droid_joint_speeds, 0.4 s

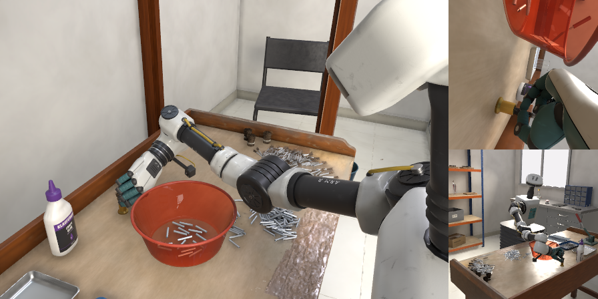R joints 73 25 43 80 -100 -146, 709 -279 37, 69 47 -55, -54 84 4, 0, tips 17 38 106, 19 52 108, 7 44 68, -10 42 61, -22 40 55. Torso joints 157. Camera 179 319 600, 34 -81 -48, -92 -40 3

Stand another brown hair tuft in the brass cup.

[0.00, 0.00, 0.00, 0.00, 0.00, 0.00, 0.93, 0.001, -0.024, 0.000, -0.003, 0.031, 0.001, 0.000, 0.000, 0.005, 0.000, 0.000, 0.002, -0.001, 0.000, 0.002, 0.000]
